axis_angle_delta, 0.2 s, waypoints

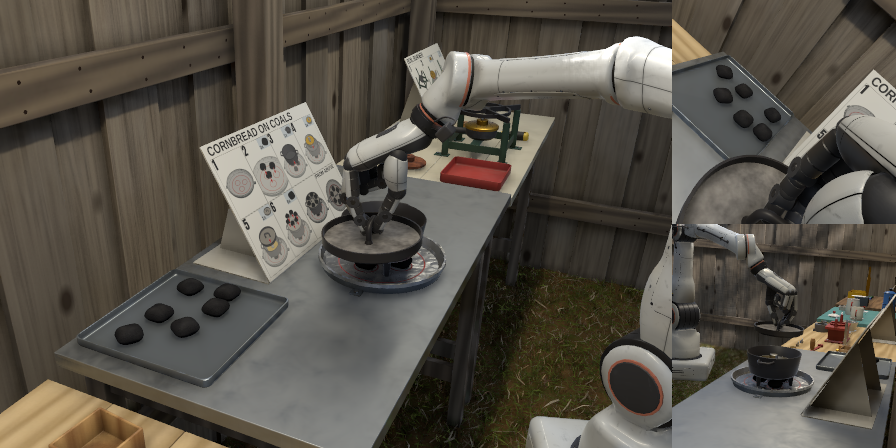R 457 -306 178, 1 0 -100, 99 -15 1, 0, tips 22 57 176, 33 75 178, 9 74 178, -15 61 79, -31 60 72. Base. Camera 428 708 638, 8 -90 -42, -99 -10 2

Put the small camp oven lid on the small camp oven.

position: -0.5 -5.6 0.5; rotation: -0.01 0.08 -1.00 3.5; thumb: 0.2 1.4 -0.5; index: -0.1 -0.7 -0.3; middle: 0.0 -0.7 -0.3; ring: 0.0 0.0 0.0; little: 0.1 -0.1 0.1
base: 0.0 0.0 0.0
